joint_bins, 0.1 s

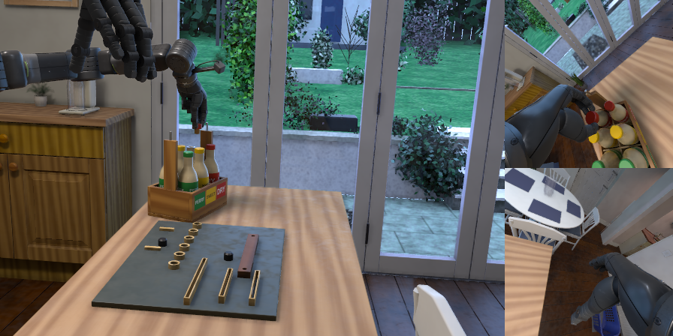R joints 114 38 -80 70 -110 95 -133, 595 -287 461, 0 0 -100, 94 -34 0, 96, tips 15 -12 123, 21 106 124, 4 106 125, -13 107 122, -28 104 102. L joints 101 77 -93 87 55 -102 95, 423 610 259, 0 -1 -100, 2 -100 1, 21, tips 15 -28 124, 24 -64 125, 7 -64 125, -11 -43 56, -22 -41 51. Torso joints 323. Base. Camera 898 -899 494, -19 96 -23, 98 21 4

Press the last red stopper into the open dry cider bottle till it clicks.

128 128 128 128 128 128 128 255 128 128 128 128 128 128 128 128 128 128 128 128 128 128 128 123 133 127 124 127 135 125 18 128 128 128 128 128 128 128 128 128 128 128 128 128 128 128 128 128 128 128
